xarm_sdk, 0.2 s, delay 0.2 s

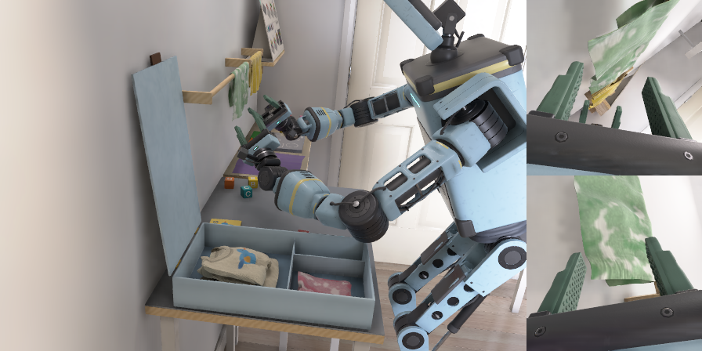R 634 -182 271, 49 67 55, -74 -1 68, 60. L 638 23 264, 50 -67 54, -74 -1 68, 60. Base. Camera 407 1347 648, 12 -92 -38, -99 -15 4
right.set_servo_cartesian([633.9, -182.2, 271.2, 50.7, 29.2, 122.0])
right.set_gripper_position(463)
left.set_servo_cartesian([637.6, 23.5, 263.6, 51.2, -29.8, 58.7])
left.set_gripper_position(461)
base.move(0.0, 0.0, 0.0)

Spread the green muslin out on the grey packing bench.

right.set_servo_cartesian([662.1, -182.3, 275.4, 50.3, 29.5, 121.8])
left.set_servo_cartesian([663.5, 21.7, 268.4, 51.3, -29.8, 59.0])
base.move(0.1, 0.1, 0.0)
